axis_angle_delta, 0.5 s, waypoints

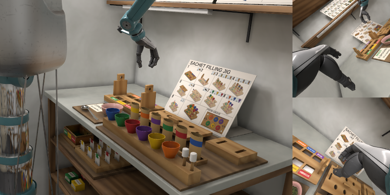R 367 -433 260, 6 4 -100, 73 -69 2, 39, tips 15 21 125, 21 74 125, 4 75 125. L 464 101 237, 27 -44 -86, -45 73 -52, 96, tips 15 12 123, 21 -106 124, 4 -106 125. Base. Camera -1029 -821 495, 93 25 -26, 28 -96 7

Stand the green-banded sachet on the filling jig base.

right position: -7.6 -5.0 -3.1; rotation: -0.42 0.57 0.71 1.7; gripper: 4.2; thumb: 0.0 -0.3 0.0; index: 0.0 0.0 0.0; middle: 0.0 0.0 0.0
left position: 0.0 0.0 0.0; rotation: 0.86 0.15 0.50 0.1
base: 0.0 0.0 0.0
